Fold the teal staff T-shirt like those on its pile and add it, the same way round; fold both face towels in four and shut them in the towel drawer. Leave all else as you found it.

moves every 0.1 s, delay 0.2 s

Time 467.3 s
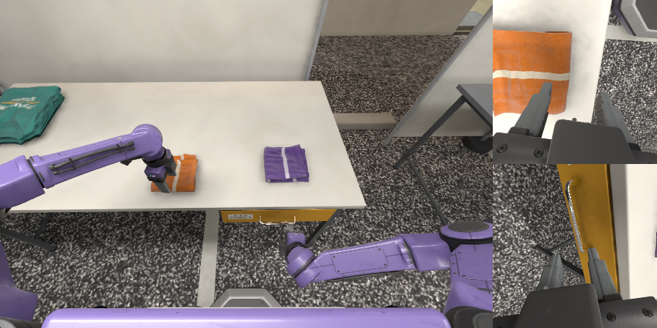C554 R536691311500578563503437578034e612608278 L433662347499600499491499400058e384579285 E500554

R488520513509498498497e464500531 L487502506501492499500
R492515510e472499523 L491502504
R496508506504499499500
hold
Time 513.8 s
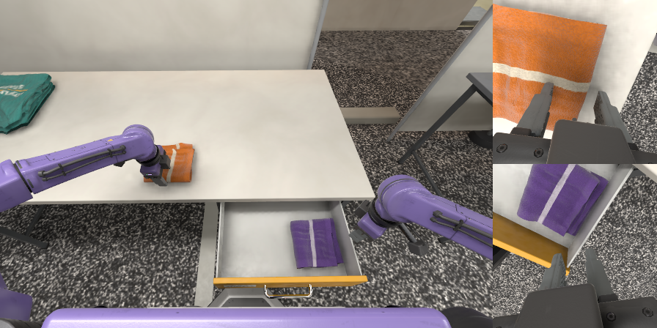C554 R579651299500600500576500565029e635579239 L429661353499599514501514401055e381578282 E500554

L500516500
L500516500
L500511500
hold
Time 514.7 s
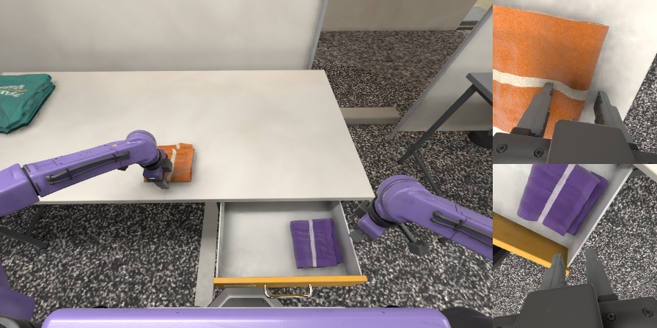C554 R579651299500600500576500565029e635579239 L429666353499599514501514401056e382581282 E500554

L500502483
L499502480
L499502479
L500502478
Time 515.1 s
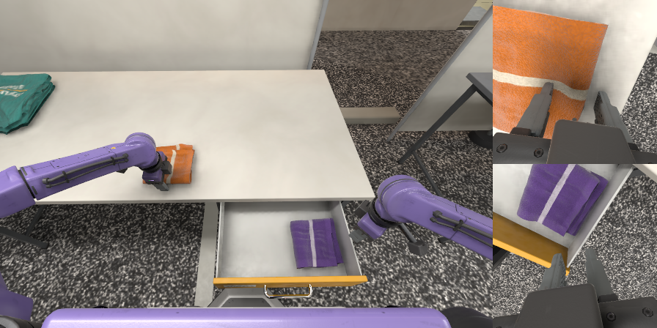C554 R579651299500600500576500565029e635579239 L429666350499599515501515401056e381581281 E500554

L500502478500500500500
L500503477503500500500
L499505478507500500500
L499506478512500500500
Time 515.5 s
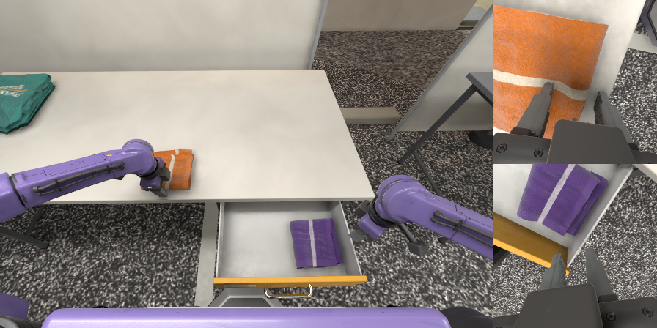C554 R579651299500600500576500566029e635579239 L429666344499599515501515401056e378580277 E500554

L499506479516500500500
L500507480518500500500
L500507481520500500500
L501507483521500500500
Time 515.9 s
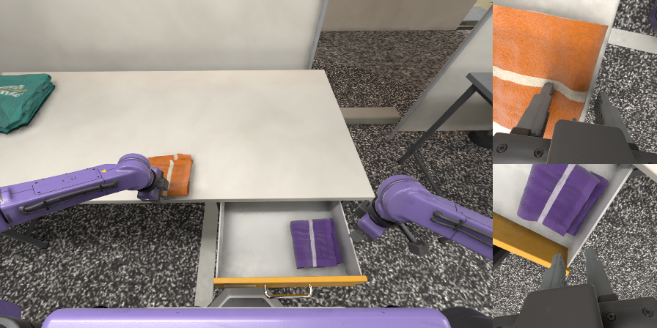C554 R579651299500600500576500566029e635579239 L428667338499597526501526403056e374580270 E500554

L501507484521500500500
L501507487520500500500
L501506489519500500500
L501506491518500500500
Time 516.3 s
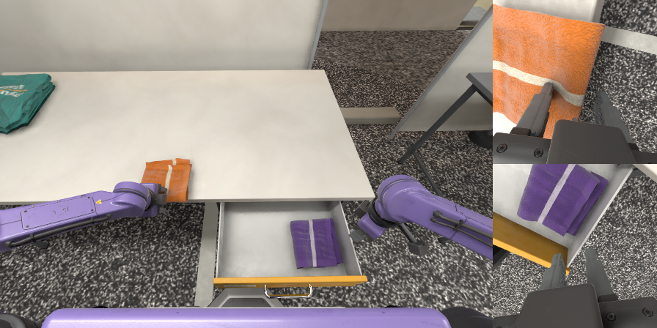C554 R579651299500600500576500566029e635579239 L428668333499588547501547412056e371581261 E500554

L501505493516500500500
L500504495512500500500
hold
L500503498
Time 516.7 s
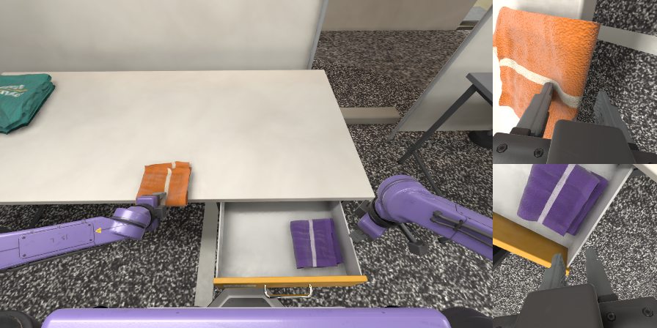C554 R579651299500600500576500565029e635579239 L429669330498577564501564423056e370583257 E500554

hold
hold
hold
hold
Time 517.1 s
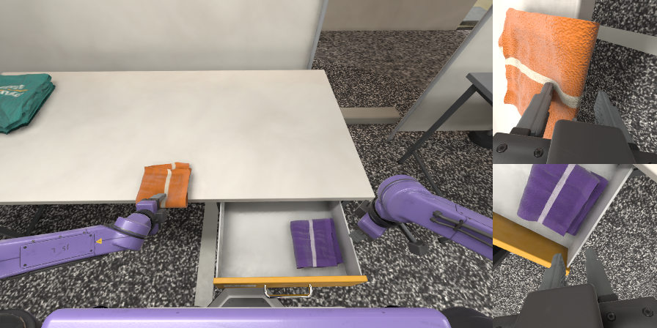C554 R579651299500600500576500565029e635579239 L429670330498573569501569427056e369583256 E500554

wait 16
Le499505494
hold
Le499510489
hold
Le499510489
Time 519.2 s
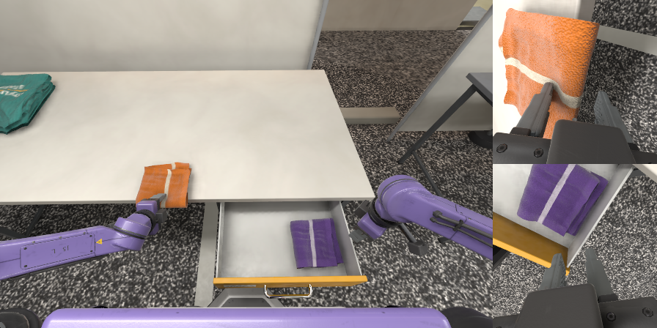C554 R579651299500600500576500565029e635579239 L429670330498573569501569427056e369585255 E500554

Le500510490
Le500511489
R499499500 Le500510489
L500502499e500510489
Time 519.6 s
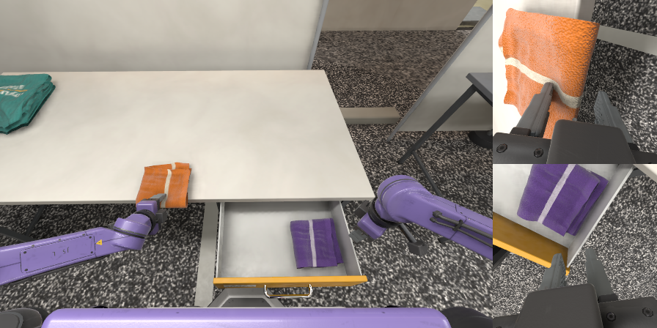C554 R579651299500600500576500566029e635579239 L429670330498573569501569427056e369587252 E500554

Le501511489
Le501511489
R500500500 Le501511489
L501502500499501499491e502513487
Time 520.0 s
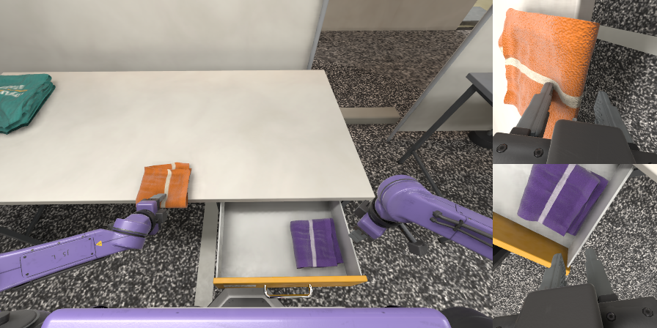C554 R579651299500600500576500565029e635579239 L429670330498573569501569427056e369590249 E500554

L504500501501501499500e505521481
L501500501502500499490e508527474
L498499503502499500500e507524476
L496500504502499501490e505516483
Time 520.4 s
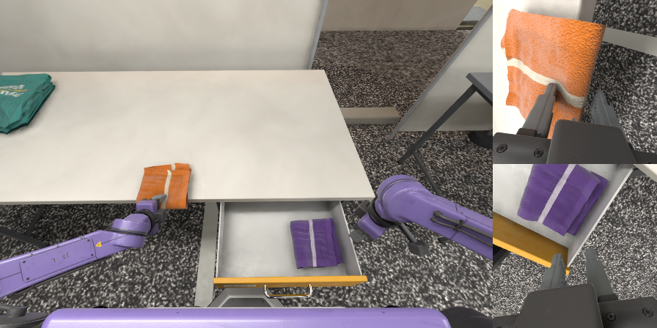C554 R579651299500600500576500566029e635579239 L429669330499572569501569428048e370594245 E500554

L496499505e503508493
L496499505500500501490e501503498
L497498505500500500500e500500502
L497498505500500500490e499497504
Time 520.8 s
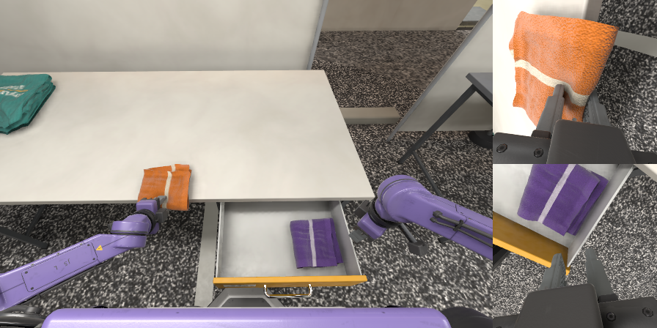C554 R579651299500600500576500565029e634579239 L429668331499570571501571430029e371600240 E500554

L498497506500499500490e499497506
L498498506500499500492e499497506
L499499505499500500492
L499501503499500500493
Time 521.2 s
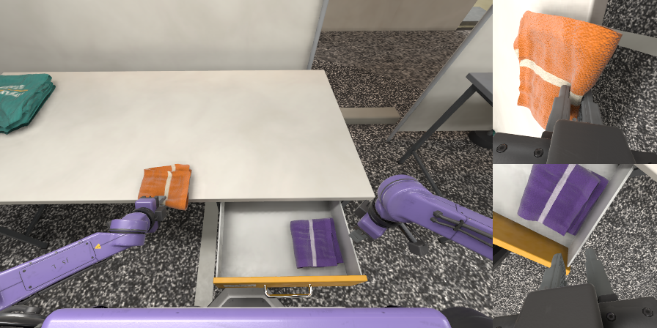C554 R579651299500600500576500565029e635579239 L429666332499569572501572431015e371598240 E500554

L499501502499500500494
L499502501500500500494
hold
hold
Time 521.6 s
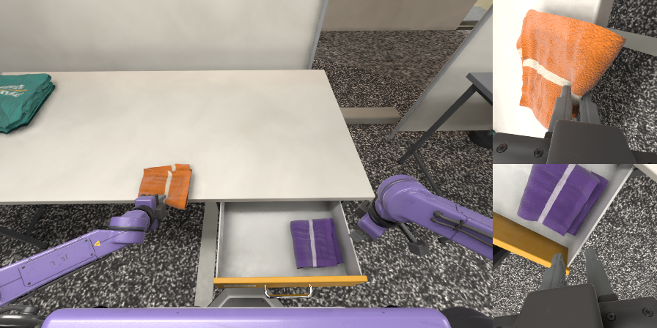C554 R579651299500600500576500566029e635579239 L429666333499570572501572430012e371597241 E500554

hold
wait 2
L499496502498500500500
L499491503496500500500
L499485505494500500500e497487511
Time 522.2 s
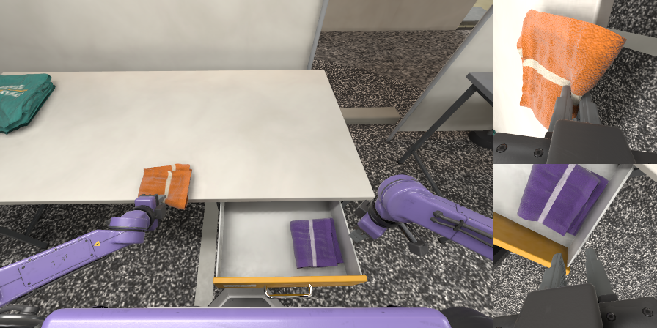C554 R579651299500600500576500565029e635579239 L429666333499570572501572430011e371597241 E500554

L500483505493500500500e496485512
L500480506493500500500e497484514
L500479506493500500500e498486513
L500478507494500500500e498486512
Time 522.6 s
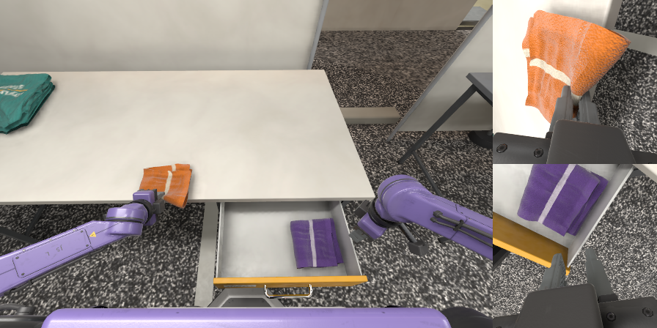C554 R579651299500600500576500565029e635579238 L429661334499574567501567426010e370593244 E500554

L500477508493500500500e499488513
L500475509492498499500e500492513
L500474511489497499500e502496517
L501472513487496498500e504499521
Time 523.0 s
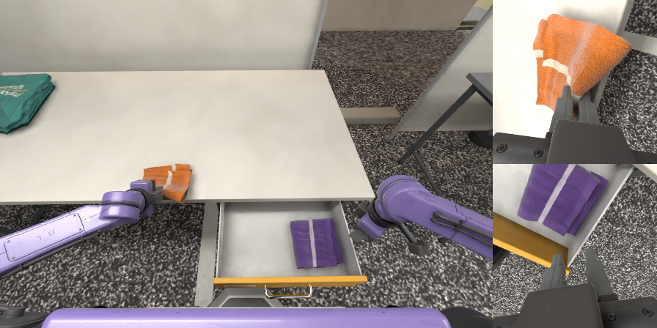C554 R579651299500600500576500566029e635579239 L429655336499578562501562422010e369590247 E500554

L502470515486497498500e506502524
L503469515486496497500e508503527
L504470514485496497500e508503528
L505471512485496497500e509500530
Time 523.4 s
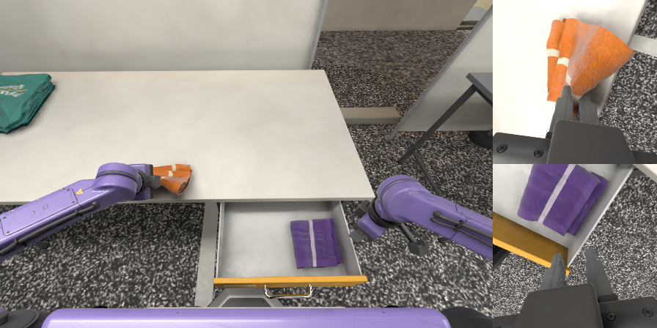C554 R579651299500600500576500565029e635579239 L429646340498586551505551414010e370589253 E500554

L506473510485496497500e510496531
L506475508487494497500e509494528
L507478505489491497500e509495525
L508480503490489497500e510496524
